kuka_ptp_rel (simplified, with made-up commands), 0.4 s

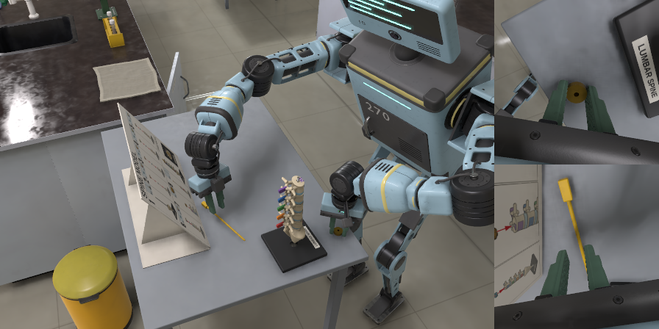R joints 118 14 -107 44 -65 75 112, 670 -140 55, -1 20 -98, -100 -7 -1, 22. L joints 125 31 -115 114 -91 68 118, 431 119 14, 0 -1 -100, 59 -80 1, 24. Torso joints 417. Base. Camera 1137 655 1057, -44 -60 -67, -80 61 -2

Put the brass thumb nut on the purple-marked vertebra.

R: PTP_REL {A1 0.02, A2 0.05, A3 0.00, A4 0.10, A5 -0.01, A6 -0.02, A7 0.05}
L: PTP_REL {A1 1.18, A2 0.44, A3 1.02, A4 0.56, A5 1.44, A6 1.19, A7 -0.28}
L: GRIP(0.4)
